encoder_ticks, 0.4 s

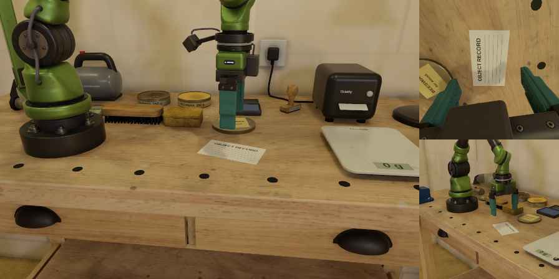R joints 39 20 -8 114 -10 54 -12, 257 -271 83, 0 0 -100, -79 -62 0, 94. Camera -128 -688 275, 56 72 -40, 79 -62 -1
2495,2278,1953,3348,1930,2658,1909,94

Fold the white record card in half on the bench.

2474,2307,1931,3363,1967,2609,2031,94
